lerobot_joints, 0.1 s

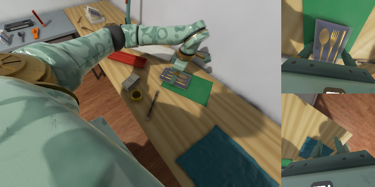R joints 136 96 -89 130 -130 139 -142, 402 -417 175, -1 0 -100, -81 -58 0, 40. L joints 98 33 -74 90 -145 119 -61, 627 173 23, -1 1 -100, -97 -26 1, 86. Torso joints 73. Base. Camera 253 49 422, 36 37 -86, 72 -69 0
{"right_j1.pos": 136.2, "right_j2.pos": 95.8, "right_j3.pos": -88.8, "right_j4.pos": 130.1, "right_j5.pos": -129.9, "right_j6.pos": 139.3, "right_j7.pos": -142.5, "right_grip.pos": 36, "left_j1.pos": 97.5, "left_j2.pos": 32.9, "left_j3.pos": -74.5, "left_j4.pos": 89.6, "left_j5.pos": -144.6, "left_j6.pos": 118.5, "left_j7.pos": -61.1, "left_grip.pos": 78, "t1.pos": 72.9, "forward.pos": 0.0, "left.pos": 0.0, "turn_left.pos": 0.0}

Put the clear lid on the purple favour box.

{"right_j1.pos": 136.2, "right_j2.pos": 95.8, "right_j3.pos": -88.8, "right_j4.pos": 130.1, "right_j5.pos": -129.9, "right_j6.pos": 139.3, "right_j7.pos": -142.5, "right_grip.pos": 36, "left_j1.pos": 97.3, "left_j2.pos": 34.5, "left_j3.pos": -74.3, "left_j4.pos": 90.8, "left_j5.pos": -144.2, "left_j6.pos": 118.4, "left_j7.pos": -61.4, "left_grip.pos": 75, "t1.pos": 72.9, "forward.pos": 0.0, "left.pos": -0.1, "turn_left.pos": 0.0}
